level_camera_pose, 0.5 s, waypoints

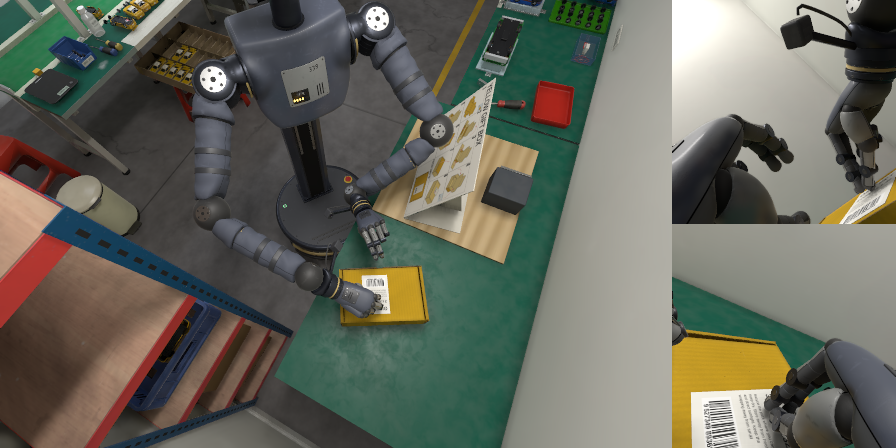R 58 924 175, 45 89 4, 77 -37 -52, 0, tips 15 42 122, 24 50 126, 6 50 125, -10 42 60, -22 40 55. L 65 880 297, 36 36 -86, -2 93 37, 47, tips 15 -16 124, 23 -78 125, 6 -78 125, -10 -40 66, -21 -39 59. Base. Camera 1815, -5 91 41, 100 6 0
R514731294545589504577463448000t500500500i500500500m500500500r500500500l500500500 L516720324536536414498593537047t500500500i500500500m500500500r500500500l500500500 B500500500

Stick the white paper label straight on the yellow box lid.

R514732298544590504578464448000t501500500i500499500m500499500 L517720325536536414498593537047
